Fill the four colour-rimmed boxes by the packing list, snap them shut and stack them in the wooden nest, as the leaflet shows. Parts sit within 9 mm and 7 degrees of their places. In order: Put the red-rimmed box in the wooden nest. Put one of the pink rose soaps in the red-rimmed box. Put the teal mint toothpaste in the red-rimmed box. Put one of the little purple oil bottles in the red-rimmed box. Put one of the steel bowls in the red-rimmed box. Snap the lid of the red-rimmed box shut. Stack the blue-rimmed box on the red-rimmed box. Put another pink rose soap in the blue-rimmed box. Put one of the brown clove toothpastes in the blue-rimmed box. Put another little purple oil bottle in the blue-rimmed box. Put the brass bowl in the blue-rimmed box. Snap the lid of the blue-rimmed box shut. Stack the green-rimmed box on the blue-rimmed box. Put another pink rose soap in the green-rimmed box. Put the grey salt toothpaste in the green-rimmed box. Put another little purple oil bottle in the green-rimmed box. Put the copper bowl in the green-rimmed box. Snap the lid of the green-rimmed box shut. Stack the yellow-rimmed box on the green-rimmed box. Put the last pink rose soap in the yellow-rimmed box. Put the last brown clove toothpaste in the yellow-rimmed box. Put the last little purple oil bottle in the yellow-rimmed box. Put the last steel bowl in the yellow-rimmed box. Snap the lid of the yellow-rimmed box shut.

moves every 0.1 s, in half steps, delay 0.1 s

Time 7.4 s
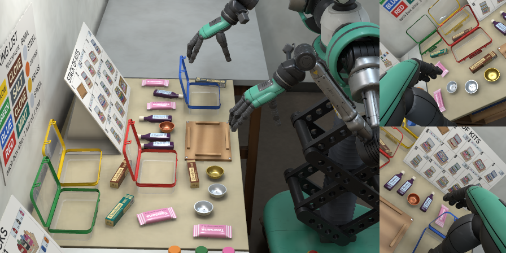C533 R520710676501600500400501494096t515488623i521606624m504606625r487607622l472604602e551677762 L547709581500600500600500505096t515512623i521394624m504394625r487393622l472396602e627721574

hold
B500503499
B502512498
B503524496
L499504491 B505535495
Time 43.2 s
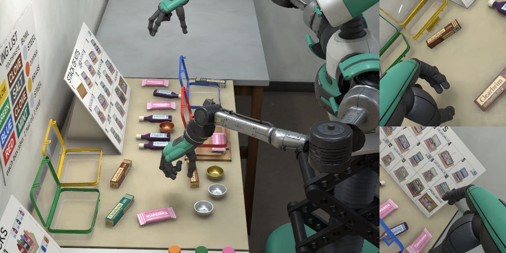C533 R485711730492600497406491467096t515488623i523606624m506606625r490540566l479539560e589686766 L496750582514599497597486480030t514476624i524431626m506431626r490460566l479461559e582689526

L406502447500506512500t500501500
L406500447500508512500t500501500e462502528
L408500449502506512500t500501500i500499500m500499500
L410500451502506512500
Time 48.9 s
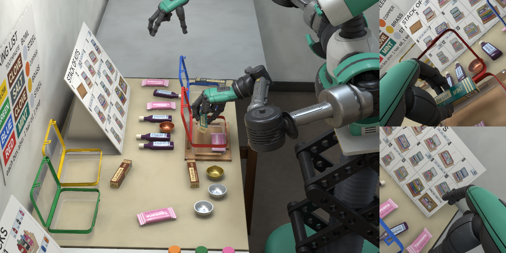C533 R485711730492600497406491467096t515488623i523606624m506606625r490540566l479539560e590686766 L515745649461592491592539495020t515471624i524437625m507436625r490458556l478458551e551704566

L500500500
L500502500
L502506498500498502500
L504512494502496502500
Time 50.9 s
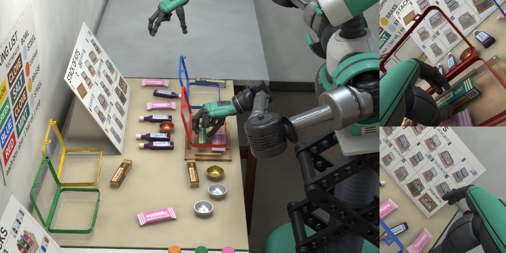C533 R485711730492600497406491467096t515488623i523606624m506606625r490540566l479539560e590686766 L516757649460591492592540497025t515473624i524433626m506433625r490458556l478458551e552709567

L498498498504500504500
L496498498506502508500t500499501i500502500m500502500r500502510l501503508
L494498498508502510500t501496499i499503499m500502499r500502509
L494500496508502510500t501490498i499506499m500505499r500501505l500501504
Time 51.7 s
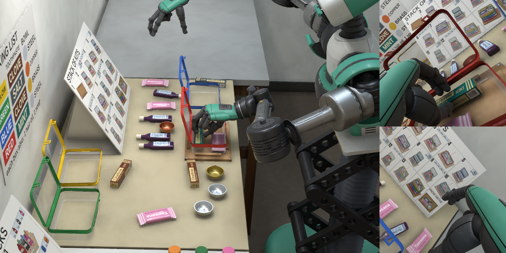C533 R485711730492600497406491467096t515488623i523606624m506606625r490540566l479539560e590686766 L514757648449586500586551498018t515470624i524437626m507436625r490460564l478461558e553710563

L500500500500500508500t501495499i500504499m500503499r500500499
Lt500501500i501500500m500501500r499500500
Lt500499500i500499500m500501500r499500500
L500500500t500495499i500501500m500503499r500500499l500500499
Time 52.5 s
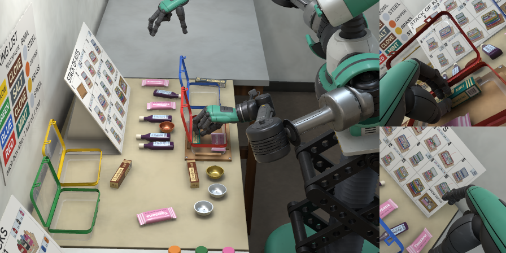C533 R485711730492600497406491467096t515488623i523606624m506606625r490540566l479539560e589686766 L513757648444583501583556498005t516462623i523442624m506442624r490460564l478461558e553711564

Li500497501
Ll500500501
hold
R500494496500498500500i500498501 L502492500t500499500i500501500
R500482484500492498500t500505501i500496501m500497500r500501499l500500499 L502466500
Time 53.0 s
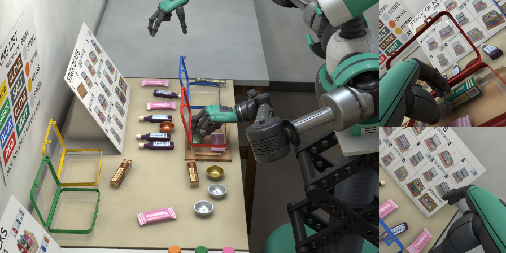C533 R485711730492600497406491467096t515488623i523606624m506606625r490540566l479539560e589686766 L513757648444583501583556498014t515468625i523439626m506439625r490460566l479461560e553710564

R500474464502486498500t500503501r500501500 L502438500500500498500e496470492
R498478438504480498500t500507502i500495501m500495500 L510412500500504494500e498454484
R495486418504476498500t500501500i501499500m500499500 L520396500500508490500e500448478
R495492410506474496500t500503500i501498500m500496500 L522390494500508486500e504448472
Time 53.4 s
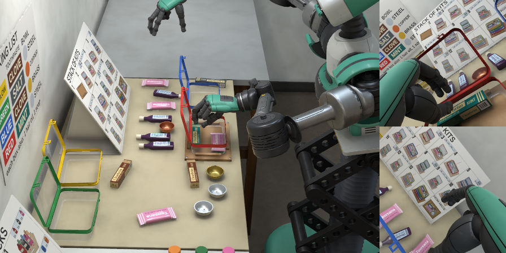C533 R485707720493600498411493455093t515493625i523600626m506602625r490541566l478539559e583683763 L514742649446584502584554496013t515467624i524440625m507439625r490460566l479461560e553702560

R495496410506474496500t500506501i500497500r500500499 L516394482500508486500e510450464
R495496410504476498500t499500500i500501500m500499500r500499500 L504402460500508488500e526452442
R497498410504476498500t500504500i500496500m500496500 L492418436500508488500e543460422
R497496410504474500500t500502499m500495500 L479438416500508486500e563470408
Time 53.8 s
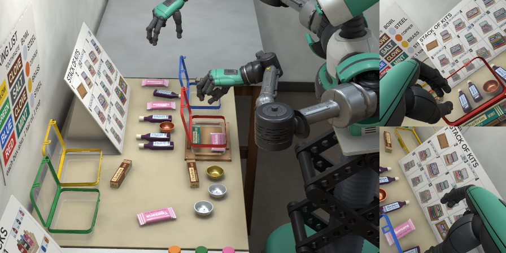C533 R484706703496600501419497441087t515497625i524598626m506600625r490540566l478539559e576682757 L517723644454589504588546491013t515467624i524440625m507439625r490460566l479461560e555694553

R495498410504474500500 L469460404500510486500e577484405
R495498410504474500500t500503500i500497500m501495500e458486454 L461472398500508488500e583492413
R497502410506474498500t500505500i500496500m501495500 L459482396500508488500e584496429
R495500410506476500500t500505500m500495500 L457488396498508488500e580496441
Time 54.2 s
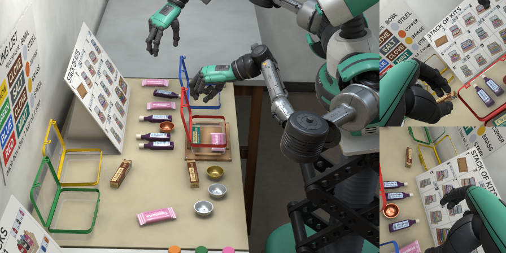C533 R484706684496600504432500426079t515499624i524594626m506594625r490540566l478539559e566680749 L512714625463593506592537485013t515467624i524440625m506439625r490460566l479461560e571690534

R497508412506476500500t500504500i500497500m500495500 L457494396498508488500e572498454
R497512412504474500500t500504500i500496500m500495500 L457496398498508488500
R497518414504474500500t500504500m500495500 L455498398498508488500
R495524416504474500500t500504500i500496500m500496500 L455500396498508488500
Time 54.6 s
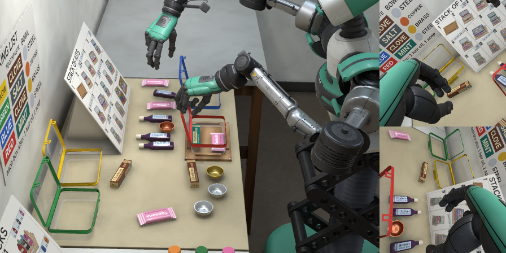C533 R483707665496600507447504415068t515505624i524589626m506587625r490540566l478539559e558678736 L503712603473596506594528479013t515467624i524440625m506439625r490460566l479461560e586689524

R495532418504474502500t500504500i500496500m500495500 L457500396498508490500
R498546426506474502500t500504500i500496500 L457502398496508490500
R500558438506476502500t500504500i500496500m500495500 L457504398496508488500
R500572456504476502500t500504500i500496500e486526464 L457506404496508488500
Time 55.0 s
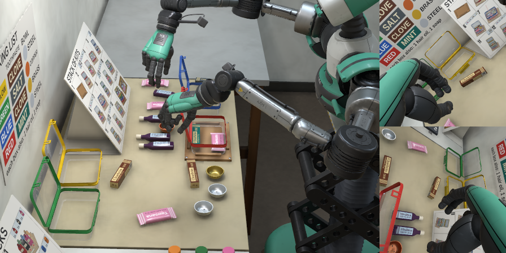C533 R482714648494599510465507407058t515510624i524584626m506582625r490540566l478539559e551681723 L493713581482598506594518472013t515467624i524440625m506439625r490460566l479461560e592690521

R500582472504474502500t500504500i500495500m500495500e490532474 L463510416496506490500
R500586486504474502500t500504500i500495500e492538482 L474520440496506494500
R502588492504474502500t500504500i500495500m500495500e494542486 L486526462496504496500e494500502
R500584498504476504500t500504500i500495500e498540490 L494516484
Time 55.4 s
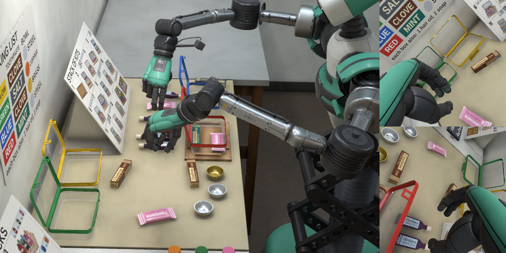C533 R482731640491599512483511402047t515515624i524578626m506576625r490540566l478539559e548688716 L486715564491599505594510466013t515467624i524440625m506439625r490460566l479461560e590690522

R502574500504478504500t500504500i500495500m500497500 L498500496498500500500
R502560502504482502500t500504500
R502544500502486502500t500504499i500497499m500497499r500501500 L502500500
R500522500t500500499i500499500m500499500
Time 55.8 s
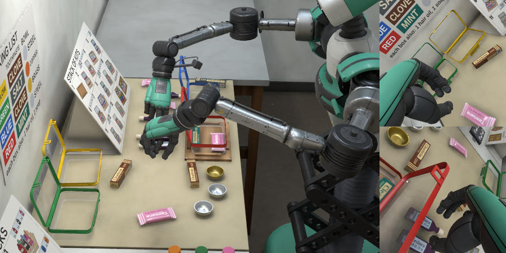C533 R482748640487598513499513401037t515520624i524572626m506572625r490540566l478539559e548696713 L485717561492600503593509465013t515467624i524440625m506439625r490460566l479461560e589690522

Rt500501500i500501500m500501500
Ri500501500m500501500
hold
hold
R500494500500512498500t500499500i500501500m500501500
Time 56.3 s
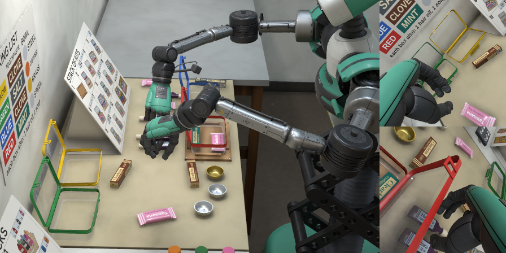C533 R482751640486598513502513401035t515522624i524572625m506572625r490541566l478539559e548697713 L485717561492600503593509465013t515467624i524440625m506439625r490460566l479461560e589690522

R500488500498528498500
R500482500496540498500
R500480502494546498500e504478526
R500478502494550498500
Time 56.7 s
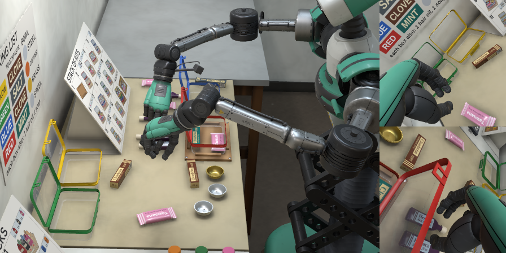C533 R482748640490598514485512402037t515521624i524572625m506573625r490541566l478539559e548696715 L485717561492600503593509465013t515467624i524440625m506439625r490460566l479461560e589690522

R498478502494552498500
R498480504494552498500
R498482510494552498500
R498482512494550500500
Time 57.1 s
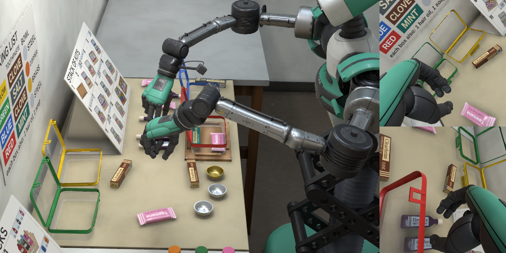C533 R482744641497599512450509414037t515521624i524572625m506573625r490541566l478539559e549691720 L485717561492600503593509465013t515467624i524440625m506439625r490460566l479461560e589690522

R498486516494550500500e506476516
R498488518492552500500e506476514
R498490520494552500500
R498492520494552502500
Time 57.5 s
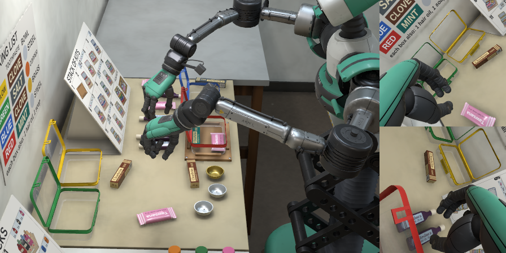C533 R482741644501600508421505439037t515521624i524572625m506573625r490541566l478539559e551686724 L485717561492600503593509465013t515467624i524440625m506439625r490460566l479461560e589690522

R498494520494552502500
R498494520494550504500
R498496520496550504500
R498496520496552504500e498488492
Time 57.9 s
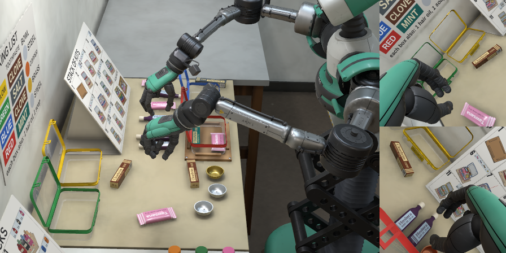C533 R481740648501600503404502472037t515521624i524572625m506573625r490541566l478539559e552684725 L485717561492600503593509465013t515467624i524440625m506439625r490460566l479461560e589689522

R500496520496552504500e498488490
R500496520496550504500e496492488
R500498520496550506500e496494486
R500500520496552506500
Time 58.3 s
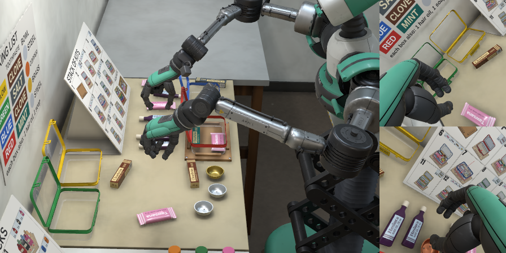C533 R481739652499600499401499510037t515521624i524572625m506573625r490541566l478539559e551682724 L485717561492600503593509465013t515467624i524440625m506439625r490460566l479461560e589690522

R498496520498552506500
R500500520498550506500
R500498520498550506500
R500498518500550506500e492498468
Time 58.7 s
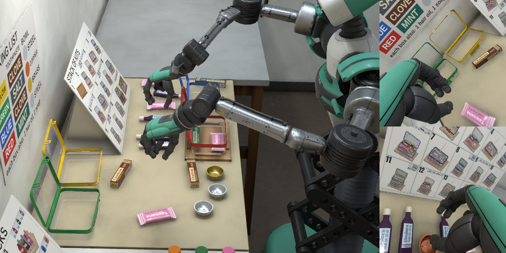C533 R480739657493600498412495547037t515521624i524572625m506573625r490541566l478539559e550683720 L485717561492600503593509465013t515467624i524440625m506439625r490460566l479461560e589690522

R498498518500550506500e492498464
R500500518502550506500e492504462
R500500520502552506500e492508460
R500500520502552506500e492510458
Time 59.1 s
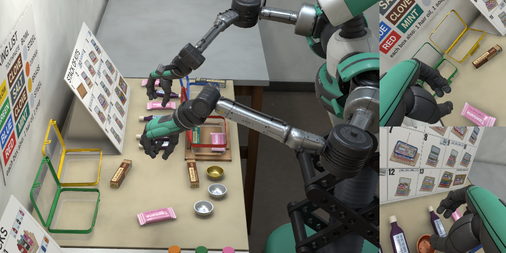C533 R480739661489599501436492576037t515521624i524573625m506573625r490541566l478539559e548683713 L485717561492600503593509465013t515467624i524440625m506439625r490460566l479461560e589689522

R498500518502550506500i500501500m500501500e494510458
R498500518502550506500
R498500522504550506500
R498502530504546506500
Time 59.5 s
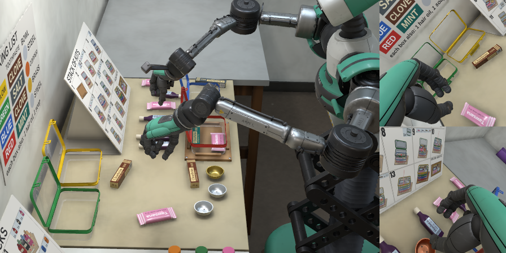C533 R479739665486599507470489595037t515521624i524573625m506573625r490541566l478539559e547685704 L485717561492600503593509465013t515467624i524440625m506439625r490460566l479461560e589690522

R496506542504538504500t500499500
R494522558502524502500
R492536568
R496548548e502514534
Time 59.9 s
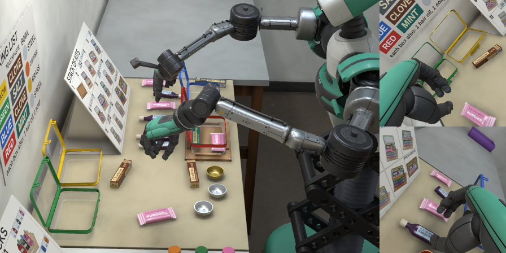C533 R478741674486598513497486599038t515520624i524573625m506574625r490541566l478539559e547689702 L485717561492600503593509465013t515467624i524440625m506439625r490460566l479461560e589690522

R498546520
R500528502
hold
hold
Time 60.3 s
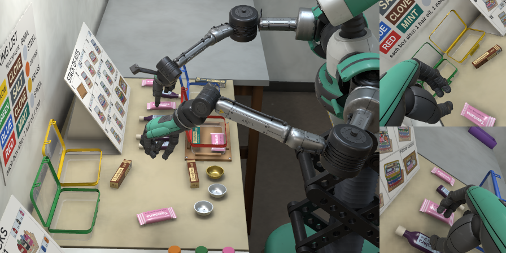C533 R477750681486598513498486599038t515520624i524573625m506574625r490541566l478539559e547692706 L485717561492600503593509465013t515467624i524440625m506439625r490460566l479461560e589690522

hold
hold
R500500500
R500490500500492498500
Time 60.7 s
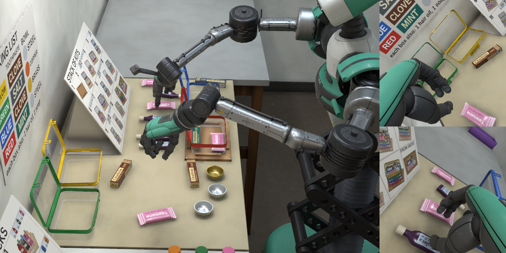C533 R478750681486598514498486599038t515520624i524573625m506574625r490541566l478539559e547692706 L485717561492600503593509465013t515467624i524440625m506439625r490460566l479461560e589690522

R500474500500480498500
R500456502498468498500
R502442502496456496500
R502436502496450492500
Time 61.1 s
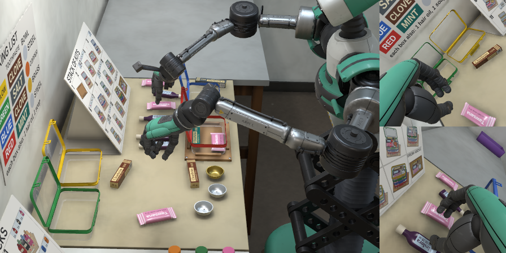C533 R477745681485598511484486598038t515520624i524573625m506574625r490541566l478539559e547689711 L485717561492600503593509465013t515467624i524440625m506439625r490460566l479461560e589690522

R500434502496448492500e518456556
R500434500498448494500e522458554
R502432498498446494500e524464552
R506434492498446492500e524470546
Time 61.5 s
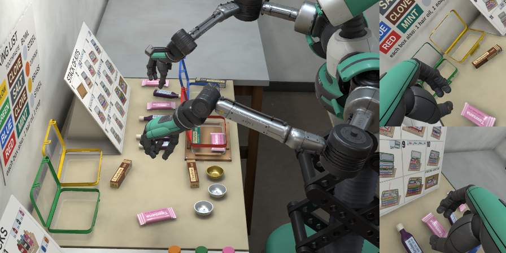C533 R477731680487599504448490585038t515520624i524573625m506574625r490541566l478539559e551680724 L485717561492600503593509465013t515467624i524440625m506439625r490460566l479461560e589690522

R510436488500448492500e522476538
R516444480500448492500e520480532
R522452468500448494500e518480526
R528466458502448494500
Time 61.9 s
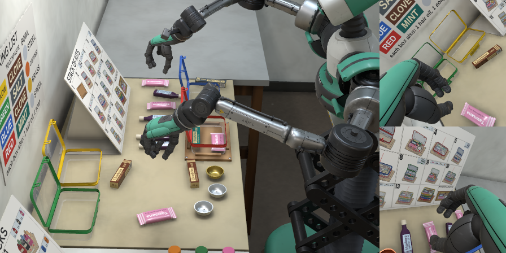C533 R480718677492600499418494558038t515520624i524573625m506574625r490541566l478539559e556674732 L485717561492600503593509465013t515467624i524440625m506439625r490460566l479461560e589689522

R532480450502448494500
R532490446502448492500t500502500i500499500m500499500
R528498442502448492500t500507499i500497499m500497499r500500498l501500499
R520500440504448494500t500502500i500499500m500499500r500499500l501500500
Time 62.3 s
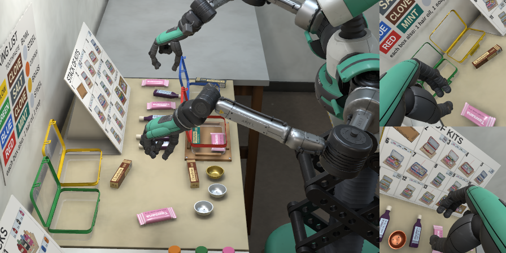C533 R486713667497600499402498522038t515521624i524573625m506573625r490541566l478539559e558673735 L485717561492600503593509465013t515467624i524440625m506439625r490460566l479461560e589690522

R512500436504448496500t500498500r500500501l500500501e490500482
R500500434504448496500t500497501e488500476
R490500436504448496500
R482504438504448496500
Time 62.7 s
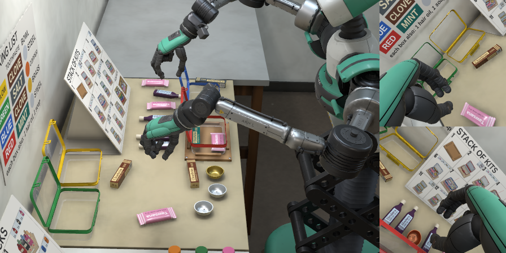C533 R489713654501600502402501483036t515522624i524572625m506572625r490540566l479539560e556673731 L485717561492600503593509465013t515467624i524440625m506439625r490460566l479461560e589690522

R478512442506448498500
R478528450506448498500
R482544460506448498500
R486554472506448500500
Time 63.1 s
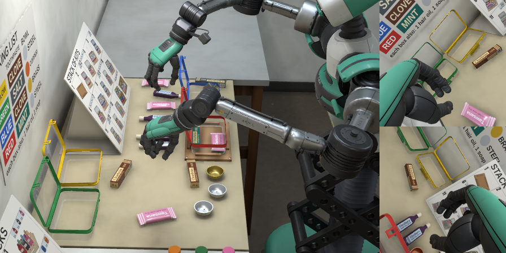C533 R485716641502600508416506446036t515521625i524572625m506572625r490540567l478539560e551677722 L485717561492600503593509465013t515467624i524440625m506439625r490460566l479461560e589690522

R492560484504446500500e490536484
R496564492504446500500e494536490
R498566496506448502500
R500566496506448502500
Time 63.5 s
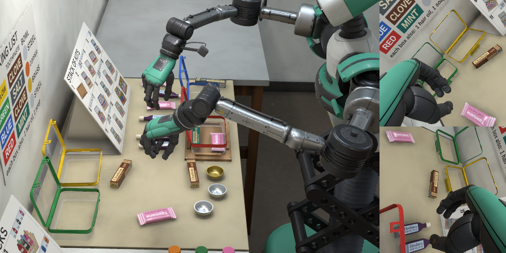C533 R483729637499599512443509418036t515521625i524572625m506572625r490540567l478539560e549685717 L485717561492600503593509465013t515467624i524440625m506439625r490460566l479461560e589690522

R502564498506448502500
R502564500506448502500i500499500m500499500
R502560500504450504500
R502552502504456504500
